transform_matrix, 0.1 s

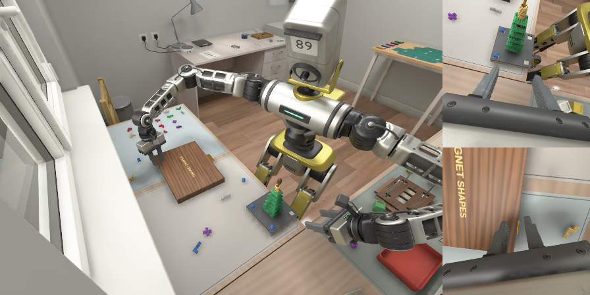R 455 -416 66, -1 17 -99, 100 8 0, 28. L 306 233 157, -14 -69 -71, -98 20 0, 60. Base. Camera 763 273 759, -54 -52 -66, -69 72 0
right matrix: -0.082 0.997 -0.011 0.455 0.983 0.082 0.167 -0.416 0.167 0.003 -0.986 0.066; gripper: 0.028
left matrix: -0.141 -0.980 -0.139 0.306 -0.696 0.198 -0.690 0.233 0.704 -0.001 -0.710 0.157; gripper: 0.060
base: 0.000 0.000 0.000

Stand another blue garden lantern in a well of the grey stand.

right matrix: 0.057 0.998 0.005 0.469 0.994 -0.057 0.090 -0.468 0.090 0.000 -0.996 0.060
left matrix: -0.142 -0.980 -0.139 0.306 -0.696 0.198 -0.690 0.233 0.704 -0.001 -0.710 0.157
